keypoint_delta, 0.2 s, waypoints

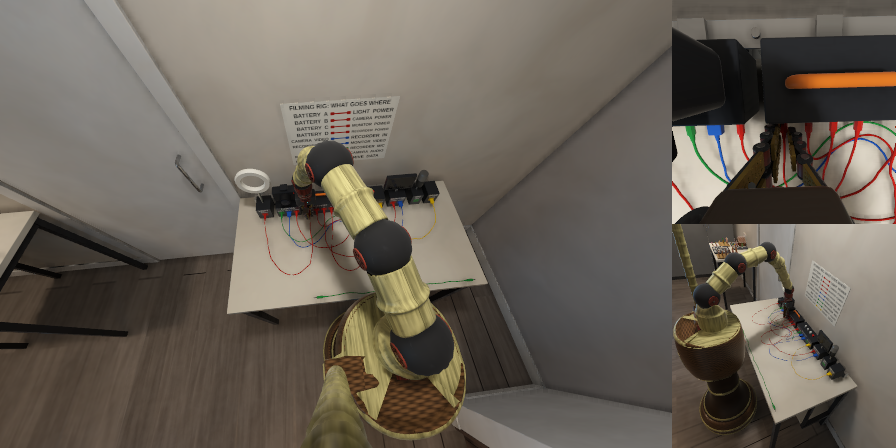R -135 997 606, 1 100 2, 99 -1 13, 11. Base. Head -6 61. Camera 1051, 0 88 48, 100 0 0

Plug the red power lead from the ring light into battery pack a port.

R501500496489500503507500505 B500500500
